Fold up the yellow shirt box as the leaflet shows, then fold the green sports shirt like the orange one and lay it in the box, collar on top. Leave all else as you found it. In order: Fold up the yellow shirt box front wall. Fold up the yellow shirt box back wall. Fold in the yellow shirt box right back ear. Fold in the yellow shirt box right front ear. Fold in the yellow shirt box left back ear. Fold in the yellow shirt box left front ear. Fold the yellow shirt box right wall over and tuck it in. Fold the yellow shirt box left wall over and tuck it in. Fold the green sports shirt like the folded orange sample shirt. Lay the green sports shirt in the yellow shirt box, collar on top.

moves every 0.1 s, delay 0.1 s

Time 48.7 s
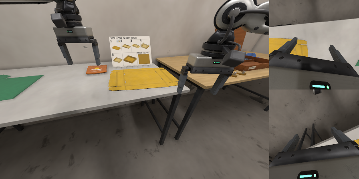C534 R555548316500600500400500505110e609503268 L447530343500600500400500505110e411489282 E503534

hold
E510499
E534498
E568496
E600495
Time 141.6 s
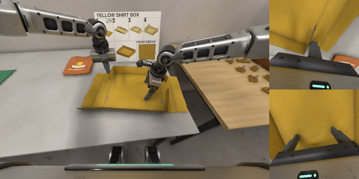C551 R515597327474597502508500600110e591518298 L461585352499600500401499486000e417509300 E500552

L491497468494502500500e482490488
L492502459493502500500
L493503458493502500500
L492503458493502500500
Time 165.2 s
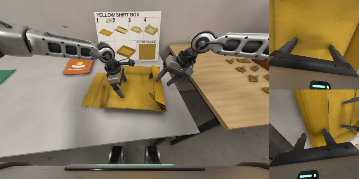C551 R534582327462592503408462506057e612521282 L485597330524597498493500400109e412518300 E500552

R506499500499500499491
R509499500
R509501500
R507502500
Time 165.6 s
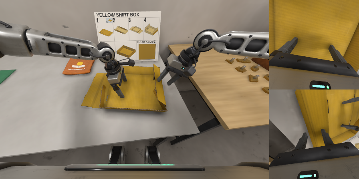C551 R536581327461592503408461506048e613521280 L485597330524597498493500400109e412518300 E500552

hold
hold
hold
hold
R500507501e498496502
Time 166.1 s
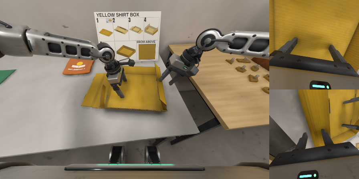C551 R538581326462592503408462506048e614521279 L485597330524597498493500400109e412518300 E500552

R500511501e498499503
R500513501500500497500
R500514501499500496495
R500514501499500495500
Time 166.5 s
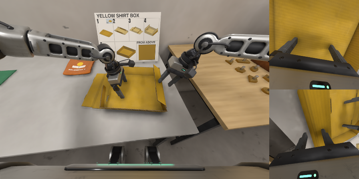C551 R537584327462592503408462506049e613521280 L485598330524597498493500400109e412519301 E500552

R502514501499500494500 L500510500
R503512500
hold
hold
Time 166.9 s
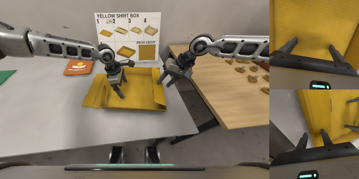C551 R536586327465594503406465505045e611521282 L485598330525597498493500400109e412519301 E500552

hold
R505510500499500496497
R507510500498500495492
R508511500498500495500
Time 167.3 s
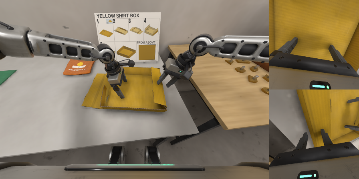C551 R536586327466594503406466505045e611521282 L485598330525597498493500400109e412519301 E500552

R507511500499500495500
hold
hold
hold
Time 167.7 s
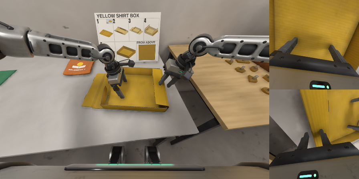C551 R538586327469595503405468505038e611521282 L485598330525597498493500400109e412519301 E500552

hold
hold
hold
R502510500499500496492
R500512500499500494487
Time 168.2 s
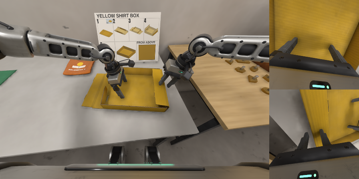C551 R538587327469595503405469505038e611521282 L485598330525597498493500400109e412519301 E500552

R500513501498501493500
R500514501498501493500
R500515500
R501515500499500497500
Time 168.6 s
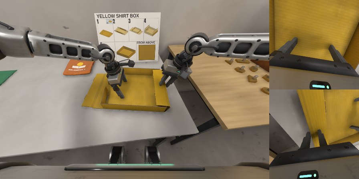C551 R537587327475597502403475506025e609520285 L485598330525597499493500400109e412519301 E500552

hold
hold
R500511500
R499507500499500498503
R496505501499500498500
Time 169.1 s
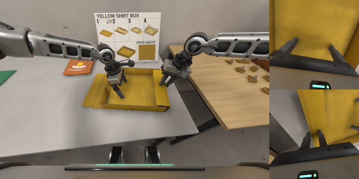C551 R537587327476597502403476506025e608520285 L485598330525597498493500400109e412519301 E500552

R493504501499500498511
R493503501
R494503501500500499507
R493504501
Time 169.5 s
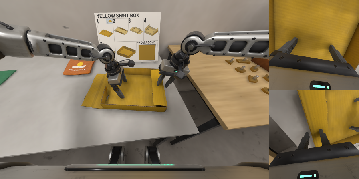C551 R535587327477597502403477506042e606519287 L485598330525597498493500400109e412519300 E500552

R493506501
hold
hold
hold
R498508501499500498500
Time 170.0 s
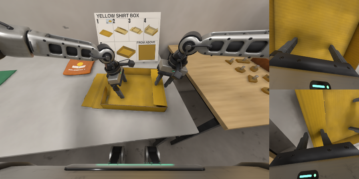C551 R533587327477597502403477506042e605519288 L485598330524597498493500400109e412519301 E500552

R498511501499500496495
R499513501499500494500
R500513501499500493500
R501510501499500495500
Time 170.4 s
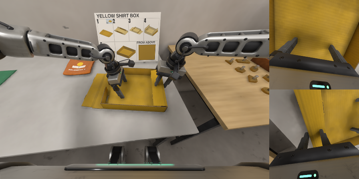C551 R533588327482598502402482506037e603519290 L485598330525597498493500400109e412519301 E500552

hold
hold
hold
hold
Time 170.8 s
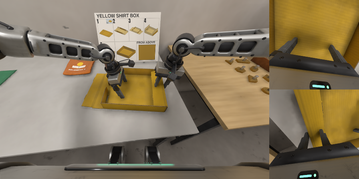C551 R533589327485599501401485506037e602519291 L485598330525597498493500400109e412519301 E500552

R501509501499500497497
R501511501499500495493e493497505
R502512501499500494500
R503513500499500494490
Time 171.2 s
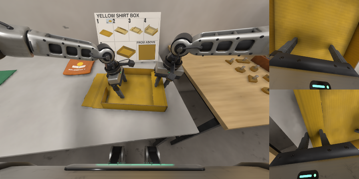C551 R533589327489599501401489506035e600517292 L485598330525597498493500400109e412519301 E500552

R504514500499500495500
R504515500499500495500
R504515500499500495500
hold
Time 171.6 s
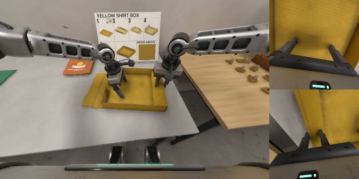C551 R533589327493600501400493506033e598516293 L485598330525597498493500400109e412519301 E500552

hold
hold
hold
hold
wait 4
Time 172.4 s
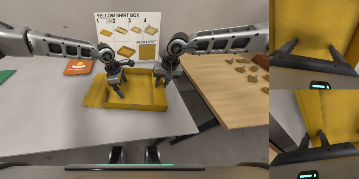C551 R533589327495600501400494506033e598516294 L485598330525597498493500400109e412519301 E500552

hold
hold
hold
hold
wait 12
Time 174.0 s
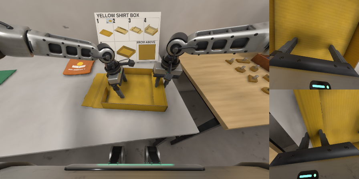C551 R533589327495600501400495506033e597516294 L485598330525597498493500400109e412519301 E500552

hold
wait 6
R504514500499500500510
R503510500499500503500
R502505500499500506507
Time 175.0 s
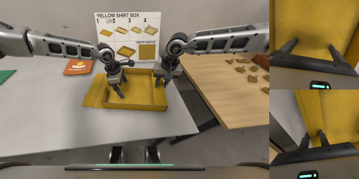C551 R534589327495600501400495506033e598516294 L485598330525597498493500400109e412519301 E500552

R498495501500500508500
R499492501500500508500
R499492501501500508500 L500509500
R500492501501500507500
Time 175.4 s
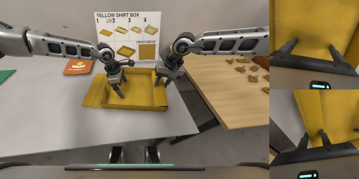C551 R533588327484599501401484506040e602517290 L485598330525597498493500400109e412518300 E500552

R499494501500500504500
L501510499
hold
hold
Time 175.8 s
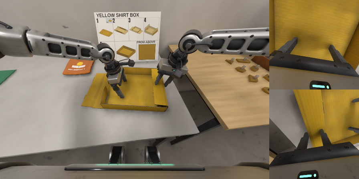C551 R533586327478597501403478506040e605518288 L485598330524597498493500400109e412518300 E500552

L502498500499500496496
L504495500499500492488
L508491500499499488500
L511487499499500485493
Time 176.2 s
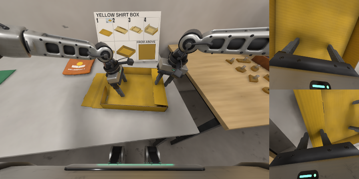C551 R533585326478597501403478506040e605518288 L486597329530595497493499400097e410519299 E500552

L514490499500500485500
L517496499499500485493
L519498499499500485500
L518498500499500485493
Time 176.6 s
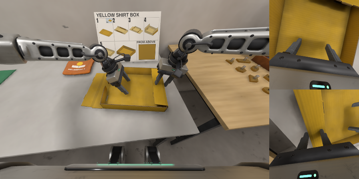C551 R533585327478597501403478506040e605518288 L492593329550587496493499400083e405525297 E500552

L518498499499500485500
L518498499499499485495
L519499499499499485500
L520501499499500485495
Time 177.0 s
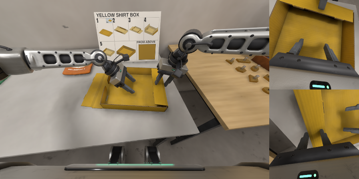C551 R533585326478597501403478506040e605518288 L500591328568573495494499400071e403533295 E500552

L521501499499500485500
L520501499499500485496
L518501499500500486500
L517501499500500487500
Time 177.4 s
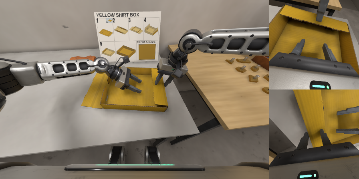C551 R533585326478597501403478506040e605518288 L509592328583556494493499400062e404545294 E500552

L514501499499500489500
L511501499499500492500
L506500499500500495500
L502500500500500498497
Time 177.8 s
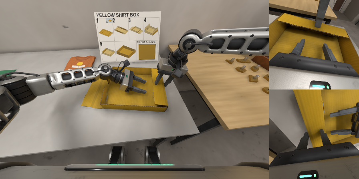C551 R533585326478598501403478506040e605518288 L515592327591542494493499400062e407555292 E500552

hold
hold
hold
hold
L499504500500500506500
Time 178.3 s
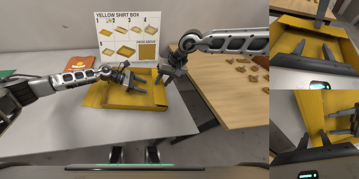C551 R533585326478597501403478506040e605518288 L516592328591540494493500400059e407556291 E500552

L497507500501500511500
L497507500502500513500e503472513
L497507500501499513500
L498505500
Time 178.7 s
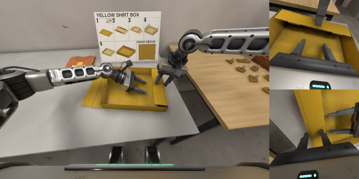C551 R533585327478598501403478506040e605518288 L515594327585552494493500400059e408548295 E500552

L499502500500500503500
hold
hold
hold
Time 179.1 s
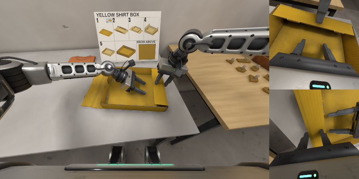C551 R533585326478598501403478506040e605518288 L514595327581558495494500400059e409544297 E500552

hold
L500503500
L500506500
L500508501
L500508500
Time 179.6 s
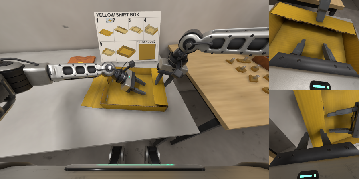C551 R533585327478598501403478506040e605518288 L514596328582558495494500400059e409544297 E500552

L499510499
hold
hold
L498509499
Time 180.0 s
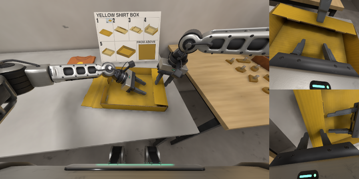C551 R533585327478597502403478506040e605518288 L515596328582556495494500400059e409546297 E500552

hold
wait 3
R500504500500500499500
R500508500500500498500
R500510500499500498500
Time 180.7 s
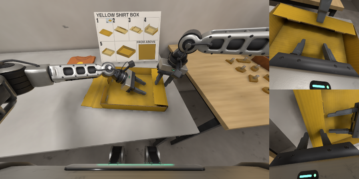C551 R533586327479598502403479506040e605518288 L514596328582556495494500400059e409546297 E500552

R501509500499500498503
hold
hold
hold
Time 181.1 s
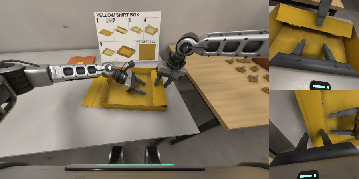C551 R533588327480598502402480506043e604518289 L514596328582556495494500400059e409546297 E500552

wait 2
R501504500500500497497
R501507500499500495500
R501508500499500495496
R502507500499500495500
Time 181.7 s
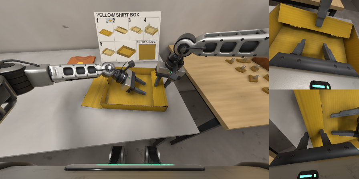C551 R533589327484599501401484506037e603518290 L515596328582556495494500400059e409546297 E500552

hold
hold
R502505500500500498496
R503507500500500497492
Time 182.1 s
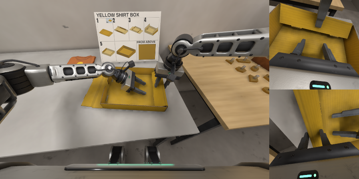C551 R533590327487599501401487506035e601518291 L514596328582556495494500400059e409546297 E500552

R503507500499500497500
R503508500499500497490
R503508500499500497500
R502508500499500498500
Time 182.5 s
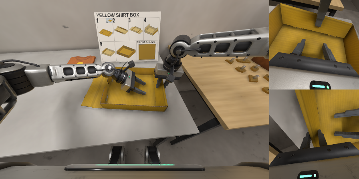C551 R534591327492600501401492506024e600518292 L514596328582557495494500400059e409546297 E500552

R502508500499500498496
R502508500499500498500
hold
R501506500500500499500
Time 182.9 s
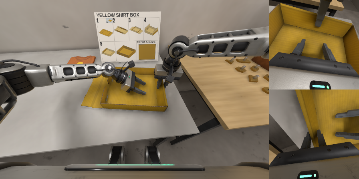C551 R535592327494600501400494506022e599518293 L515596328582556495494500400059e409546297 E500552

R501506500
hold
R501505500499500499495
R502505500
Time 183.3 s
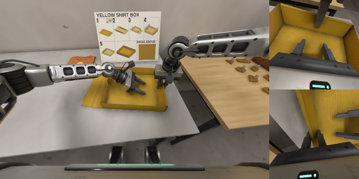C551 R535592327495600501400494506021e599518293 L515596328582557495494500400059e409546297 E500552

R502504500499500498492
R503504500499500497500
R504504500499500497490
R505504500499500497500
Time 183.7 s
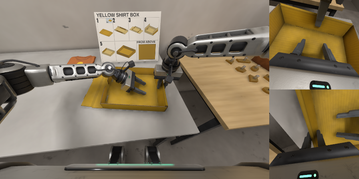C551 R535592327496600501400496506019e598517293 L515596328582556495494500400059e409546297 E500552

R505504500499500496500
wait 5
R505503500
R504501500
R504500500
R504498500
R504497500 L499509498
hold
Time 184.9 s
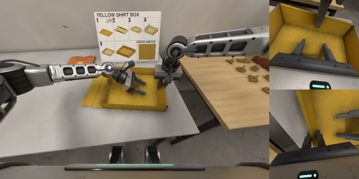C551 R535592326497600500400497506019e598517293 L515596328582556495494500400059e409546296 E500552

R502496501500500497500
hold
R502496501
hold
R502496501
hold
R502496501500500497510
R500500501500500497505
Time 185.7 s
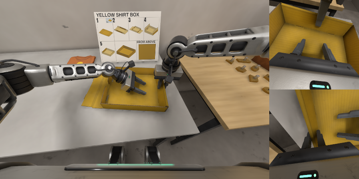C551 R536592326498600500400498506019e598517293 L515596328582556495494500400059e409546296 E500552

R498505501 L499508498
R499510501
R499511501499500499504
R499512501 L499509499
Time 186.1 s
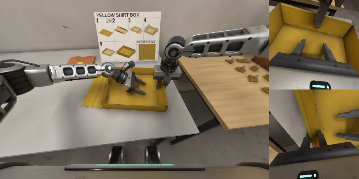C551 R535593327500600501400500506027e596517295 L514596328582557495494500400059e409546297 E500552

R500511501
R500509500 L499508499
R500508500
hold
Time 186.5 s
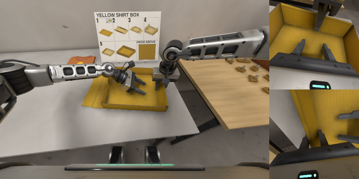C551 R534596327500600500400500506029e596519295 L515596328582557495494500400059e409546297 E500552

hold
R500504500
hold
R500503500500500500494
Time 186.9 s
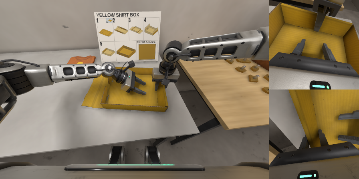C551 R534596327500600500400500506030e595519295 L514596328582557495494500400059e409546297 E500552

R501502500
R503500500500500500490
R504499500
R505498500500500499482
R506498500
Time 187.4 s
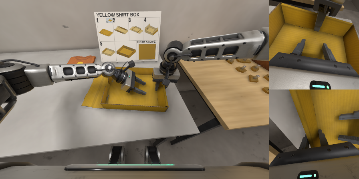C551 R535596326500600501400500506030e596519295 L515596328582557495494500400059e409546297 E500552

R506498501
Re499494500
hold
hold
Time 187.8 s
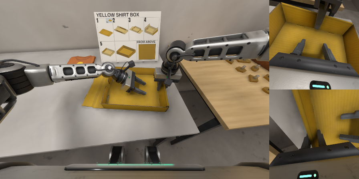C551 R536596326498600501400498506021e598518294 L514596328582557495494500400059e409546297 E500552

R502499501499500497490
R502499501499500497490
hold
hold
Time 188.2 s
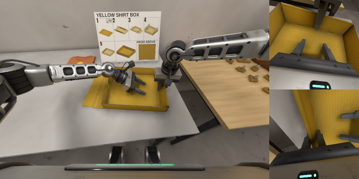C551 R536596326498600500400498506020e597518294 L514596328582557495494500400059e409546297 E500552

hold
hold
R502498501500500500500
R503497501500500502500
R503496500500500502500
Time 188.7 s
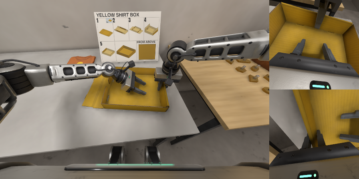C551 R536596326496600500400496506018e598518293 L515596328582557495494500400059e409546297 E500552

R502496500500500503491
R501496501500500502491
R501496501500500501492
R500496501500500500493
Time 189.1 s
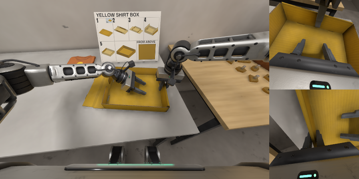C551 R537595326493600500400493506015e600519292 L515596328582557495494500400059e409546296 E500552

R500496501500500500493
R500497501500500500493
hold
hold
